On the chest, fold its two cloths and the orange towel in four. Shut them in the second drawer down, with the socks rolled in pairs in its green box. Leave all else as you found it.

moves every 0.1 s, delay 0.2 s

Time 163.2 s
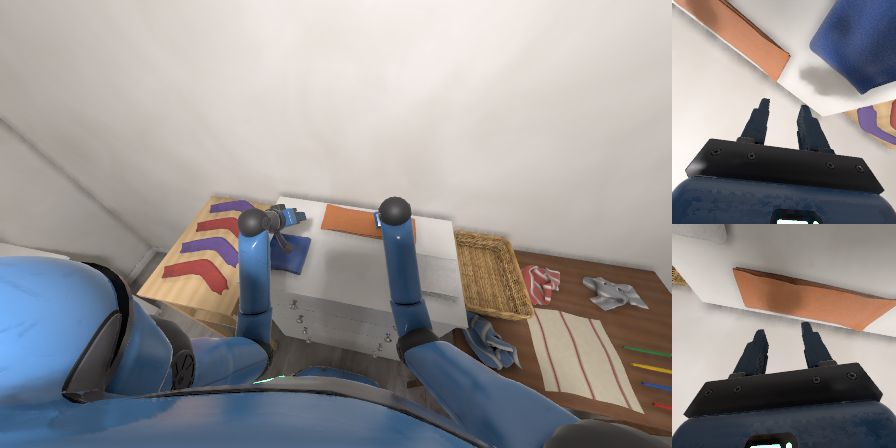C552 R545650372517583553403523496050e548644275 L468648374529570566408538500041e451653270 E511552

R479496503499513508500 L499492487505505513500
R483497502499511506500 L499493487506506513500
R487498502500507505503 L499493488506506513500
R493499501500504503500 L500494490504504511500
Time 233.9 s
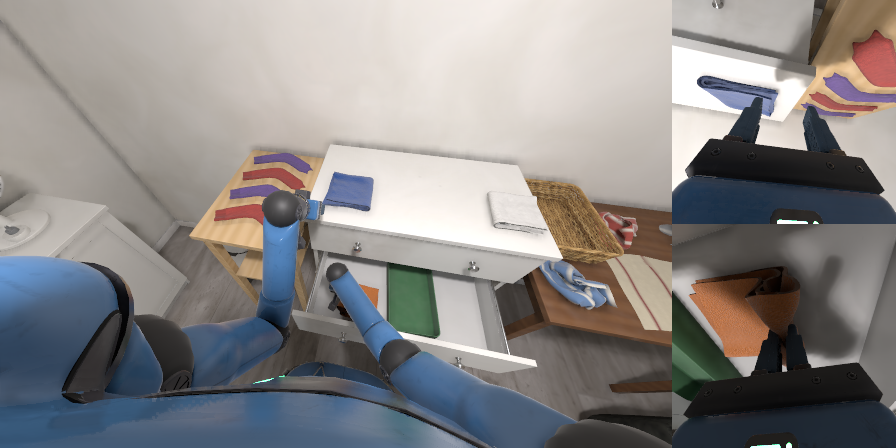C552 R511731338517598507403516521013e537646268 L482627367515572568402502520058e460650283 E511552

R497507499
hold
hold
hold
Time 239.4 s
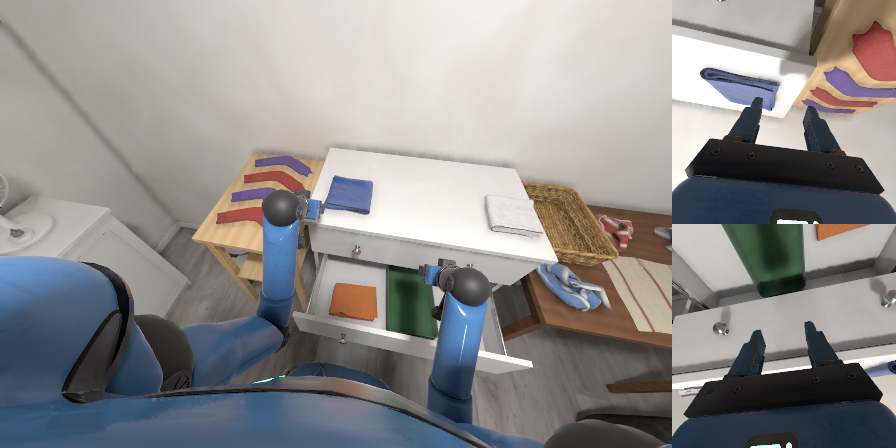C552 R574656328511583554402500519056e556654233 L482626366515572568402502520058e460648284 E511552

R500481500e500480500 L500480500e500480500
R500480500e500480500 L500480500e500480500
R500480500e500480499 L500480500e500480499
R500480500e500479498 L500480500e499480499
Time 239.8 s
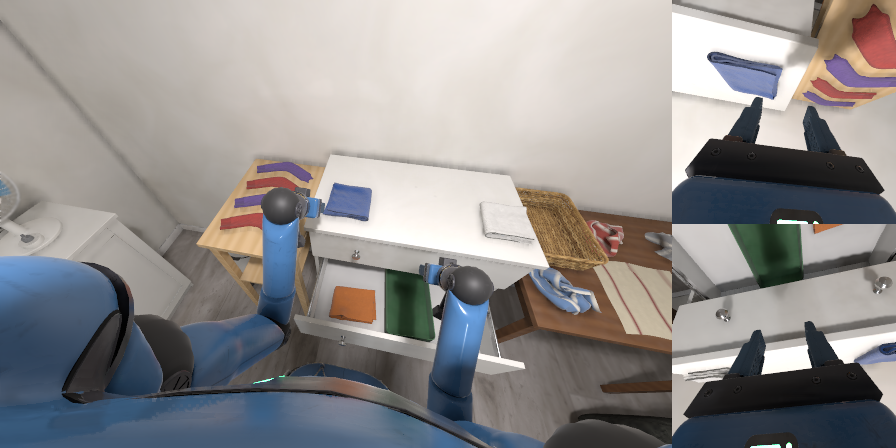C552 R574655328511583554402500519056e556655233 L482625366515572568402502520058e460649285 E511552

R500481499e500479498 L500481499e499480498
R500485499e499480496 L500485499e498482495
R500491500e499486495 L500492500e498488495
R500497500
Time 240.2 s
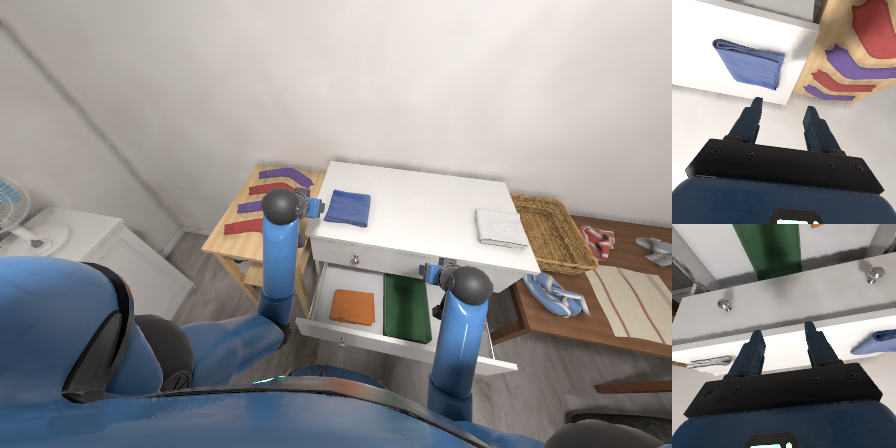C552 R574656328511583554402500519056e556655233 L482625367515572568402502520058e460649284 E511552

hold
hold
hold
hold
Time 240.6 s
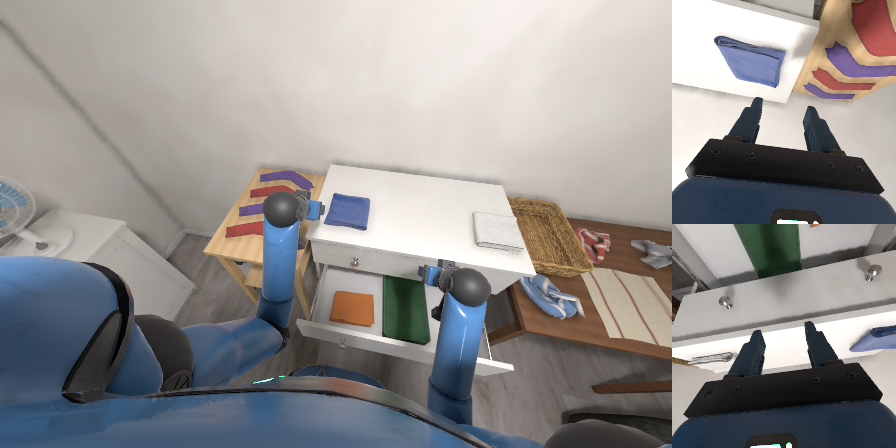C552 R574657328511583554402500519056e556655232 L482627367515572568402502520058e460650283 E511552

R507495503 L503500502499500500500
R516491508500500500497 L508503506498500501497
R525489513 L513506510497499502500
R532487517 L517509513497499502500
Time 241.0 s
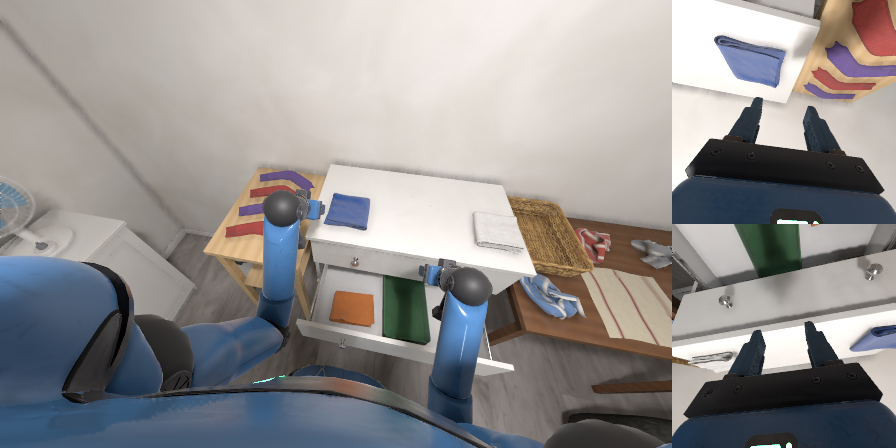C552 R575656328511583554402500519056e557655233 L483627367515573567402502520058e460649284 E511552

R534487519 L519510514497499502500
R534489519501500499497 L519510513496499502496
R533490519 L519510512496500502500
R532492520 L519511512496500502500
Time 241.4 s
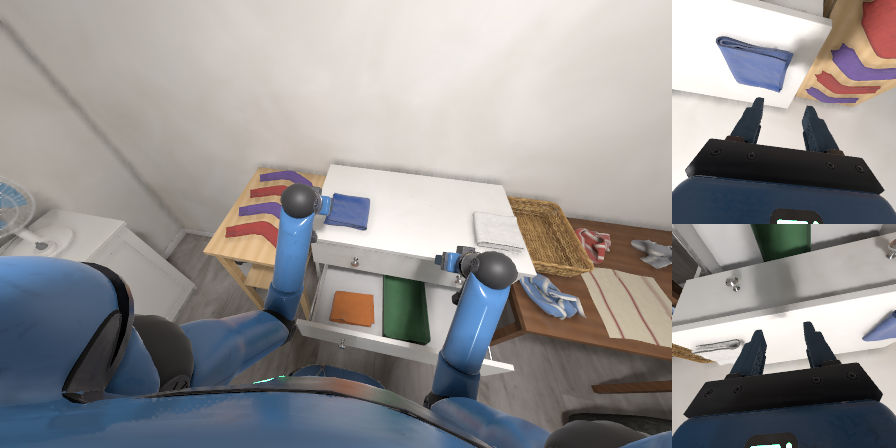C552 R588651335510583554402500519053e561654246 L490631372512576564402500518055e464647287 E511552

R531495521499501500500 L520511513495499503500
R532498521497501500500 L521512514494499503500
R533501522494501499500 L523513513493500503500
R533502522492501499500 L523514512492500503500
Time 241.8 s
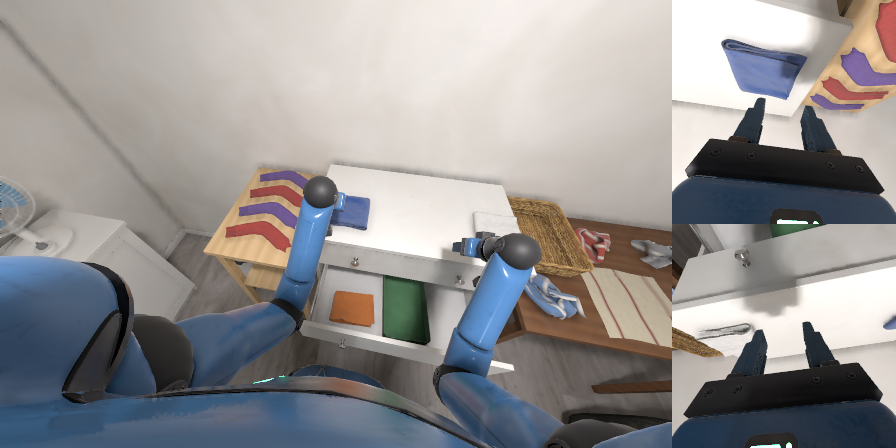C552 R602648345511583554402500520051e569651258 L498636378508581558402497517051e469644293 E511552

R532502523491501499500 L524514512492499503500
R531503523491502500500 L524515512492499503500
R530504523491502500500 L524516512491499503500
R527505524491501499500 L523516513491499503500
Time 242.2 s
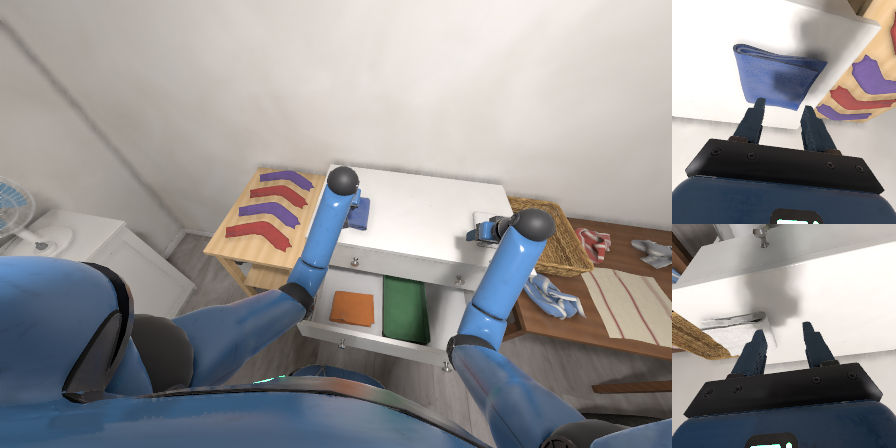C552 R617649355512589544402503520051e578643272 L509642384503588548402494517051e476638300 E511552

R524507525491501499500 L522517514491500503500
R521509527490502500500 L522519515490500503500
R519514527489503500500 L520520515489500503500
R516518525489503500500 L518520515488500503500
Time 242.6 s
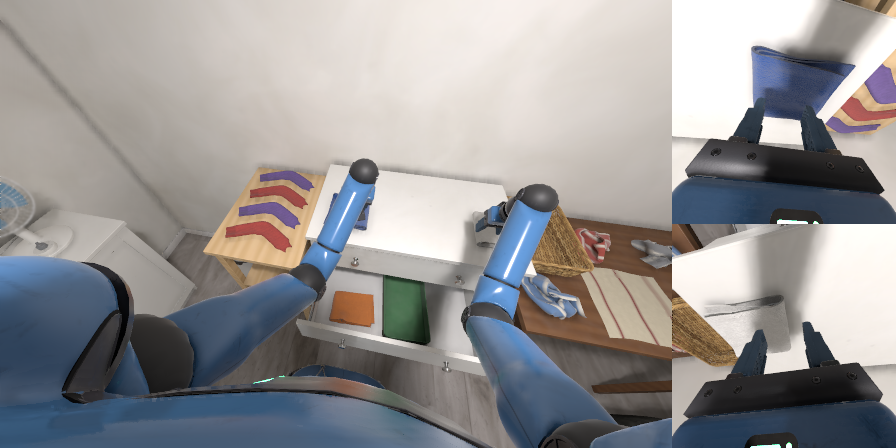C552 R631652367513595528403506522051e588628289 L520651391497594533402491517051e485626310 E511552

R512517521491502500500 L515517513490500502500
R508513516494501499500 L510513510493500501500
R503507507497501499500 L505506504
L501500500
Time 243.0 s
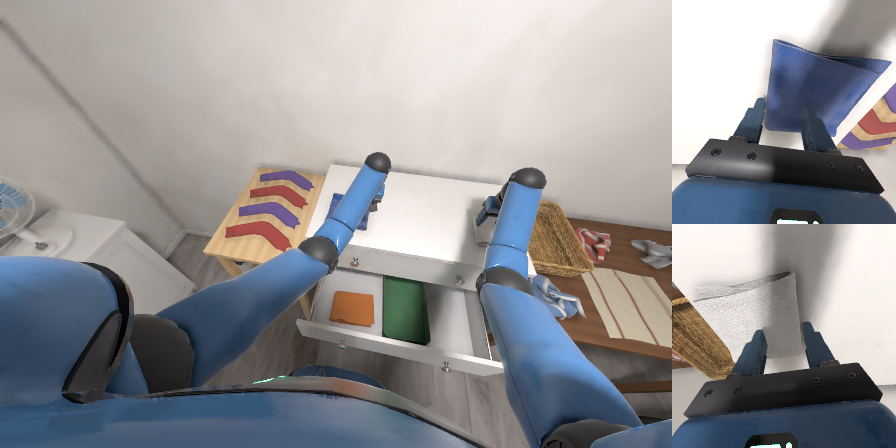C552 R637659376513598514403509524051e592615299 L527659396493598518402489518051e490614318 E511552

hold
R499499500 L499499500500500500500
hold
hold
